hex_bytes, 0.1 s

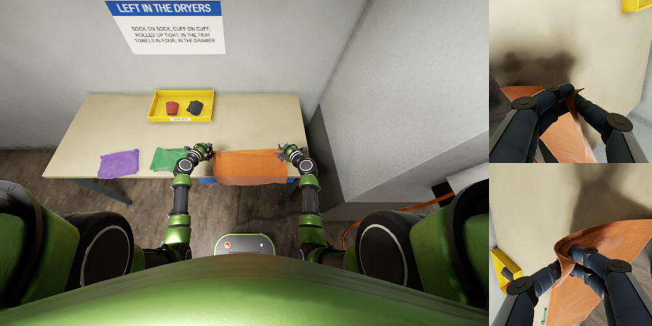R 189 812 477, -22 83 51, 33 56 -76, 0, tips 0 -6 145, 12 5 146, -12 5 147. L -180 812 479, 22 83 51, 33 -56 76, 0, tips 0 4 145, 12 -4 147, -12 -4 147. Base. Head 0 63. Camera 1784, 0 89 45, 100 0 0

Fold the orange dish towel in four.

82C7C485181F81C7FBFFF8008008008008008008008008008278448677D77F5809FFC800800800800800800800800800800800800800800
